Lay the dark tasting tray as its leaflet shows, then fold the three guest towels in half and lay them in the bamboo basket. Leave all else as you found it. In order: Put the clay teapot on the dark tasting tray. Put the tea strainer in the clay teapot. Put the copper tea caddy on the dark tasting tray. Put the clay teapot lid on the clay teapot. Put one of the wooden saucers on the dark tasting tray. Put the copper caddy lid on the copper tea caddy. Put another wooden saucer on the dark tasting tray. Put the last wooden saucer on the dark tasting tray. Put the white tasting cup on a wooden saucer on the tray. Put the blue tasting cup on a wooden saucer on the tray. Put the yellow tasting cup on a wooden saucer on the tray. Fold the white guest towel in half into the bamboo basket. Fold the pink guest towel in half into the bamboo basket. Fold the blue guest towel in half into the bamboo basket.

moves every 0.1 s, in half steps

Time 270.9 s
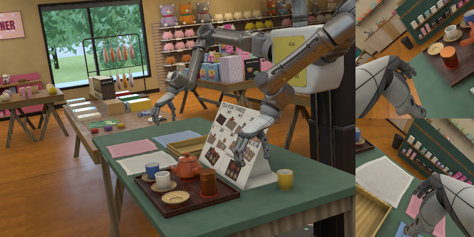C512 R470603738501600500407501462077t511504634i525597636m507597636r489598632e547499802 L548601550500600500594500534082t511498634i525400636m506399635r488398632e635492529

B443499501
B444499501
B451500500
B462500500
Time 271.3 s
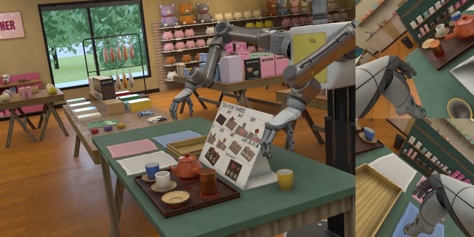C512 R496602749500600500407500462077t511504634i525597636m507597636r489598632e567499810 L574599561499600500594501534082t511498634i525400636m506399635r488398632e656493538

B476500500
hold
hold
hold
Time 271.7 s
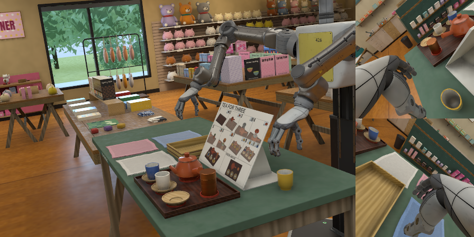C512 R501602750500600500407500462077t511504634i525597636m507597636r489598632e573499812 L579600563500600500594500534082t511498634i525400636m506399635r488398632e661493540

hold
hold
hold
hold
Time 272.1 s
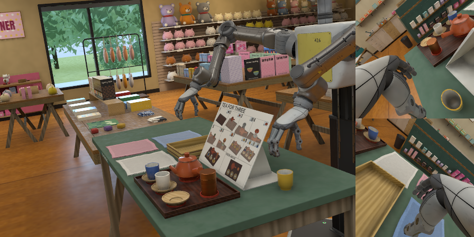C512 R501602751500600500407500462077t511504634i525597636m507597636r489598632e573499812 L579600563500600500594500534082t511498634i525400636m506399635r488398632e662492540

hold
L501512508
L504524520
L509536531
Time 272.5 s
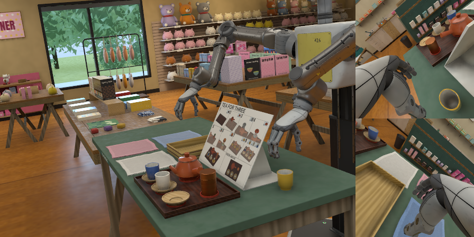C512 R500602750500600500407500462077t511504634i525597636m507597636r489598632e573499812 L579602564500600500594500534082t511498634i525400636m506399635r488398632e660494540

L511544537
L509548537
L508548538
L503548538
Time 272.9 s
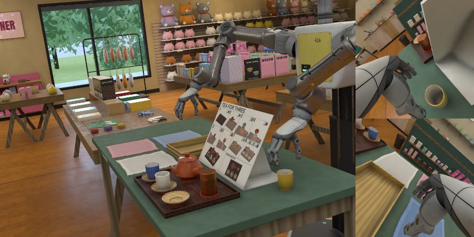C512 R500602750500600500407500462077t511504634i525597636m507597636r489598632e573499812 L581613573500600500594500534082t511498634i525400636m506399635r488398632e654502540

L501548537
L499552529
L501554517e464540507
L501542508e471534508
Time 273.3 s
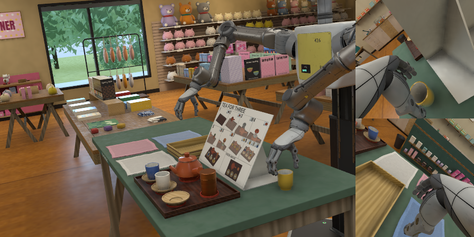C512 R500602750500600500407500462077t511504634i525597636m507597636r489598632e573499812 L580624579500600500594500534082t511498634i525400636m506399635r488398632e646512541

L501528502
L502514499
hold
hold
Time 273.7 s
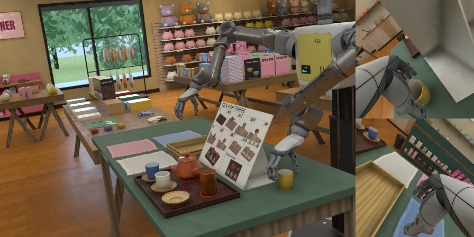C512 R500602750500600500407500462077t511504634i525597636m507597636r489598632e573499812 L580628579500600500594500534082t511498634i525400636m506399635r488398632e644515541

hold
Lt500499500m500502500r500501500
Lt501496500i500503500m500505500r500505500
Lm500505500
Lt501496500i500503500m500505500r500505500
Lt501496500i500503500m500505500r500505500
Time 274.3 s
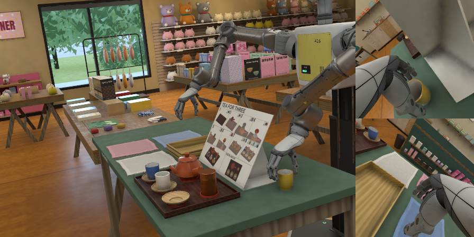C512 R500602750500600500407500462077t511504634i525597636m507597636r489598632e573499812 L580628579500600500594500534075t511495634i525403636m506405635r488403631e644515541

Lt501496500i500503500m500505500r500505500
Lt501496500i500503500m500505500r500505500
Lt501496500i500503500m500505500r500505500
Lt501496500i500503500m500505500r500505500
